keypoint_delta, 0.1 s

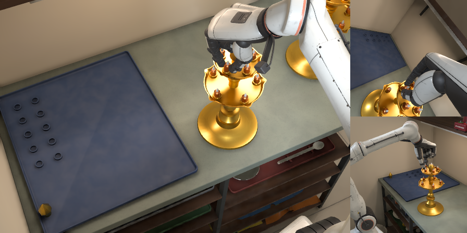R 117 868 758, 3 99 15, -83 -6 55, 3, tips 21 47 177, 23 79 179, 9 65 89, -14 60 80, -31 60 72. Base. Camera 1182, 0 82 57, 100 1 0

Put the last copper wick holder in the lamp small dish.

R502501500496500502503501497t502513497i502488496m500500500r500500500l501500500 B500500500
